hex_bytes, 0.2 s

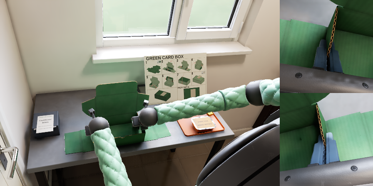R 73 885 857, -15 80 57, 97 0 25, 2. L -146 895 792, -16 79 59, 96 0 27, 2. Base. Camera 926, 5 62 78, 100 -9 0

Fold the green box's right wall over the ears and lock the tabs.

80080A806800800800F62800800800800800800FFF800800800
